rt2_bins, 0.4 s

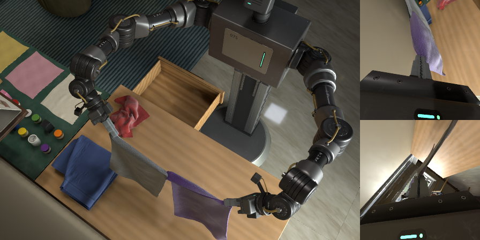R 719 -237 1317, 23 71 -66, -66 -38 -64, 3. L 714 248 1317, 23 -72 -66, -67 38 -64, 3. Base. Camera 1025 291 2482, -37 -27 -89, -55 84 -3

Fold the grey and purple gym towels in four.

0 146 127 126 128 127 127 255 150 129 126 129 126 129 255 128 128 128
